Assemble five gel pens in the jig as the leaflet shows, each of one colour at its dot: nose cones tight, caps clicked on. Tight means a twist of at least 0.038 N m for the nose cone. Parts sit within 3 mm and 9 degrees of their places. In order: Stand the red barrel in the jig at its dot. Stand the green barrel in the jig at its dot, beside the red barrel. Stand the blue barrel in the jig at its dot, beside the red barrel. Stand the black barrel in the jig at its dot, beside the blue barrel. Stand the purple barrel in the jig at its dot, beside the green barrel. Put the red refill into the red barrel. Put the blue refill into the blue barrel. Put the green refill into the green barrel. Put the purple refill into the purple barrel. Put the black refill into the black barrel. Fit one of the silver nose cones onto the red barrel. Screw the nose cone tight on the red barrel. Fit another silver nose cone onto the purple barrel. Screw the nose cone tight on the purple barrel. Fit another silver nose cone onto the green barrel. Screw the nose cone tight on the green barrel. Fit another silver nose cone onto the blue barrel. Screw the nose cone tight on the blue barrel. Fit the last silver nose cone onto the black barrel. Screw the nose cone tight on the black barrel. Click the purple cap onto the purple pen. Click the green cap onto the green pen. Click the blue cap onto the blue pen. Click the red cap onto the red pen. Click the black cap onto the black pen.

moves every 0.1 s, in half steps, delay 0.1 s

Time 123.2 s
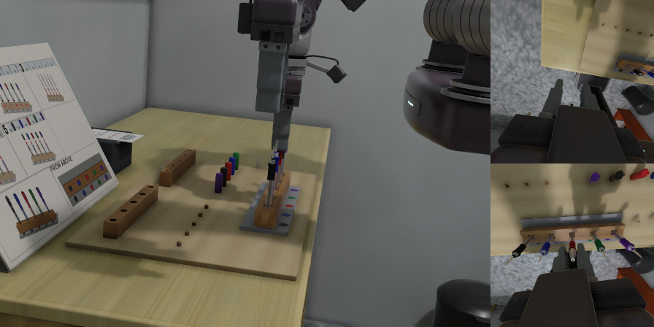C515 R521564515501600500485500599019e554447529 L510533436499600500517501598034e559429449

R504498502500390500500
R502500501500392500500
R502500501500392500500
R502498501500390500500
R504498502500390500500
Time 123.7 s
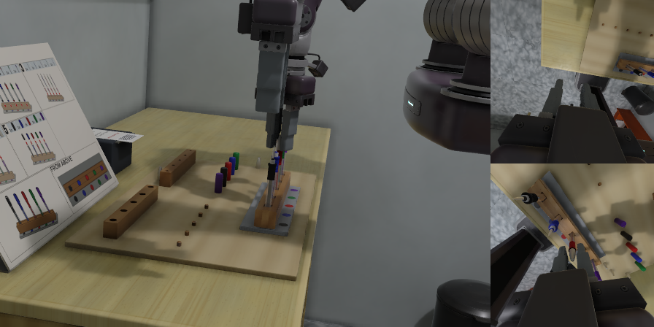C515 R521564515501600500408501540019e554447529 L510533436500600500517501598034e559429449

R504498502499392502500
R504498502499392502500
R502498501500390500500
R502498501500390500500
R502498501500390500500
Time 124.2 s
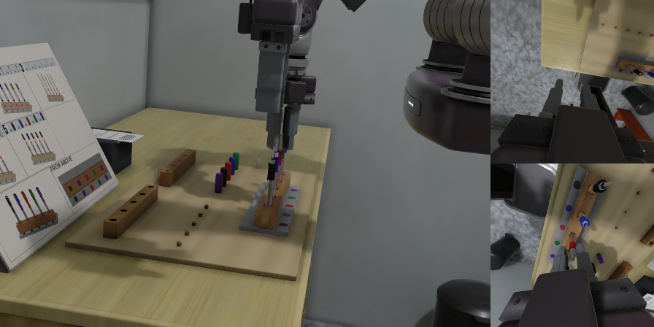C515 R521564515501600500417501445019e554447529 L510533436499600500517501598034e559429449

R501498503500398500500
R502500501500436500500
R504500502499476502500
hold
R502498501500500500500
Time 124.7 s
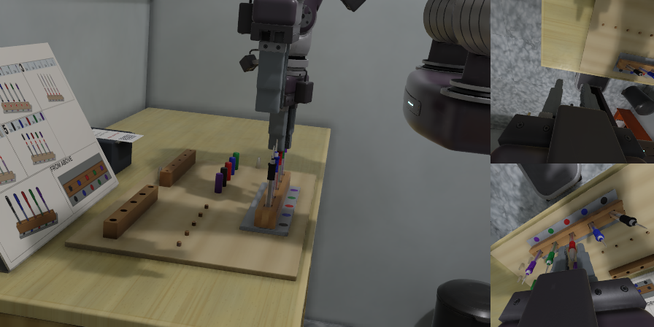C515 R521564515500600500452500412019e554447529 L510533436500600500517501598034e559429449

hold
R502498501
R504498502500508500481
R504498502500544500500
R502498501500584500500
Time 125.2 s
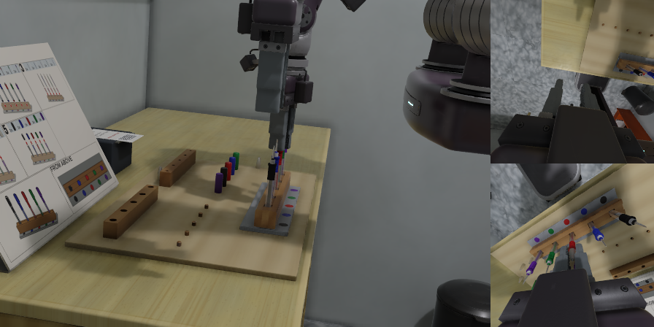C515 R521564515501600500441501419010e554447529 L510533436500600500517501598034e559429449

R502498501500602500500
R504498502500606500500
R504498502500606500500
R502498501500606500500
R502498501500606500500
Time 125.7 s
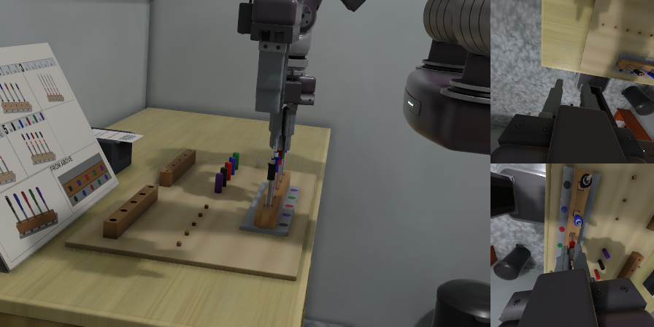C515 R521564515501600500400501501010e554447529 L510533436499600500517501598034e559429449

R502498501500608500500
R504498502500606500500
R504498502500608500500
R502498501500606500500
R502498501500606500500
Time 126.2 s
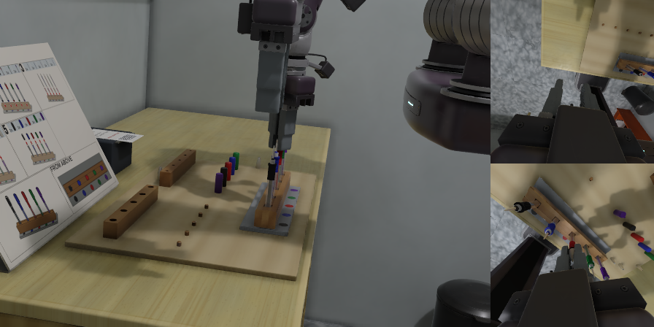C515 R521564515501600500445500584010e554447529 L510533436500600500517501598034e559429449

R502498501500606500500
R504498502500606500500
R504500502500608500500
R504500502500606500500
R502498501500606500500
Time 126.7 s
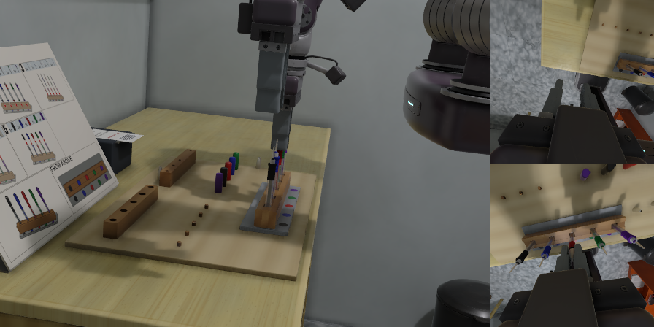C515 R521564515501600500538499592010e554447529 L510533436499600500517501598034e559429449

R502498501500604500500
R504498502500582500500
R504498502500558500500
R504498502500548500500
R502498501500546500500
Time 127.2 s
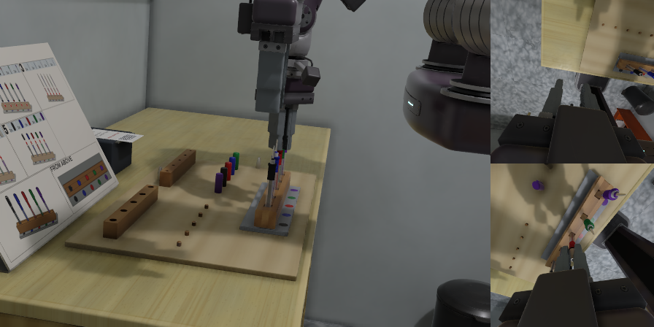C515 R521564515501600500589499546010e554447529 L510533436500600500517501598034e559429449

R502498501500544500500
R502498501500544500500
R504498502500546500500
R504498502500546500500
R504498502500546500500
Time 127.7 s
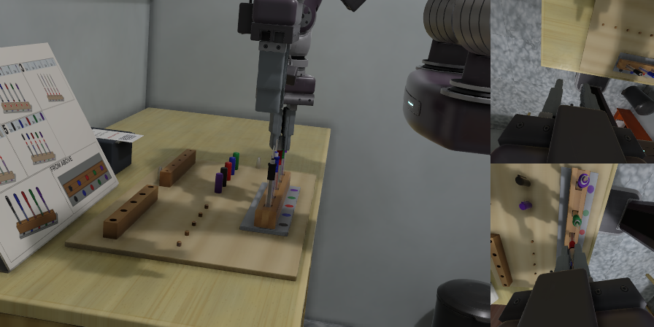C515 R521564515501600500600499506010e554447529 L510533436500600500517501598034e559429449

R502498501500542500500
R502498501500532500500
R502498501500522500500
R504498502500516500500
R504498502500516500500
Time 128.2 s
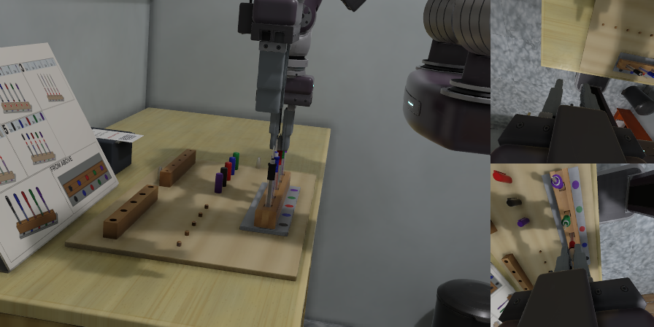C515 R521564515501600500598499479010e554447529 L510533436499600500517501598034e559429449

R502498501500516500500
R502498501500516500500
R502498501500516500500
R502498501499516502500
R504498502499514502500
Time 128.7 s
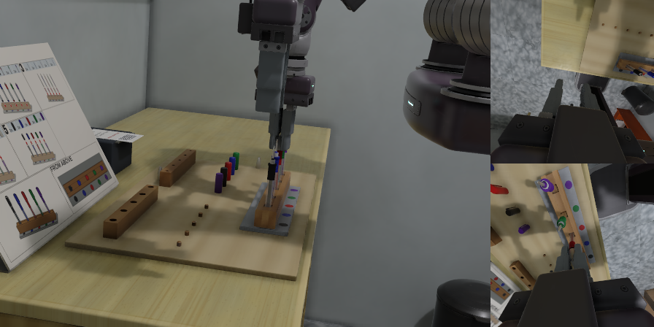C515 R521564515501600500594499465010e554447529 L510533436499600500517501598034e559429449

R504498502500514500500
R502498501500516500500
R502498501500518500500
R502498501500528500500
R502498501500536500500
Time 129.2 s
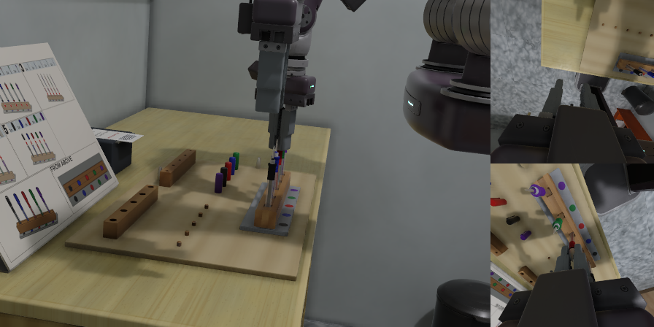C515 R521564515501600500586499450010e554447529 L510533436499600500517501598034e559429449

R504498502500532500500
R502498501500492500500
hold
hold
hold
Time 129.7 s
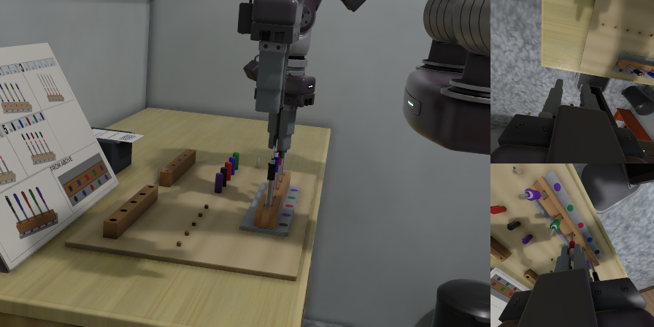C515 R521564515501600500585499447010e554447529 L510533436499600500517501598034e559429449

hold
R504498502500500500524
hold
hold
hold
R502498501499490502500
